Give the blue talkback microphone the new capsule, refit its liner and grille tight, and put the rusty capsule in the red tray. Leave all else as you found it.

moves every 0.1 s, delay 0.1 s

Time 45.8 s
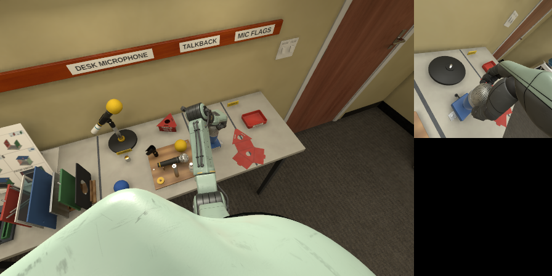C555 R509691397500600501580500560065t520514649i531598650m508598650r487548580e500651292 E546555

R500500500499538500500
R500500500499538500500
R499500500499536499500
R499500500499534500500
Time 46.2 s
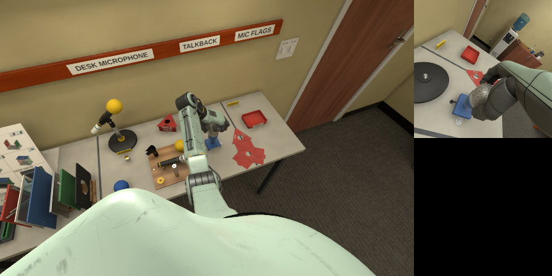C555 R509692397500600501599500513065t520514649i531598650m508597650r487548580e496644302 E546555

R500499500499531500500
R501499500499524500500
R500499500499519500500
R500499500500517500500
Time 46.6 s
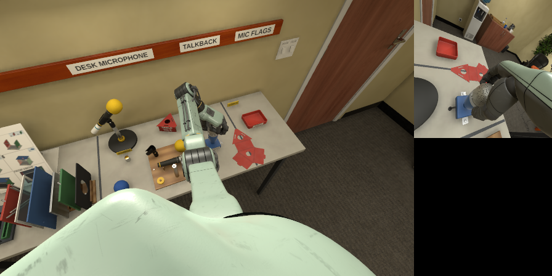C555 R509692397500600500596500471065t520514649i531598650m508597650r487548580e494630316 E546555

R500499500500517501500
R500500500500517501500
R500499500500514500500
R501499499499507500500
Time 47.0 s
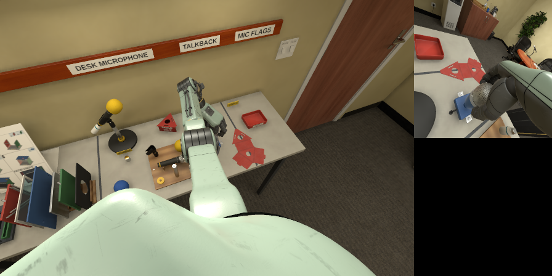C555 R508692398500600501585500447065t520514649i531598650m508597650r487548580e494618326 E546555

hold
R500500500
hold
hold
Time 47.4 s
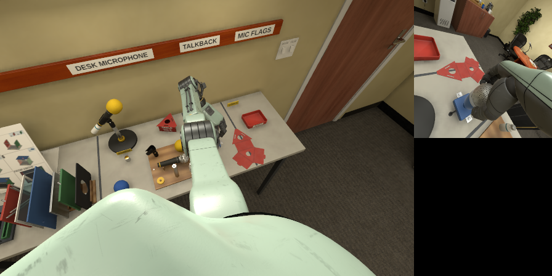C555 R509691397500600500583500444065t520514649i531598650m508597650r487548580e494613329 E546555

Rt500503500i500497500m500496500
R500500500500499500500t500505500i500495500m500494500
R500500500500498500500t500505500i500495500
Rt500505500i500495500m500494500
R500500499500498500500t500504500i500495500m500494500
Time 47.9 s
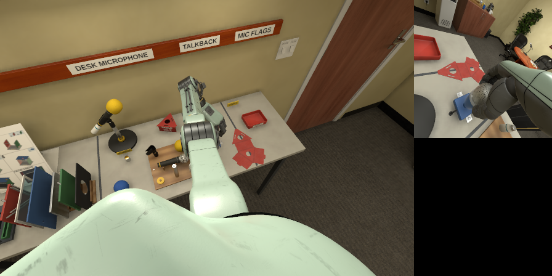C555 R508692397500600500583500445056t520518649i531594650m508592650r487548580e494614328 E546555

R500500500500497500500t500504500i500495500m500499499
R500500500500491500500t500499500i500495500
R500500500500484500500i500498500
R500500499501481500500t500510499i500495499m500492499r500500498
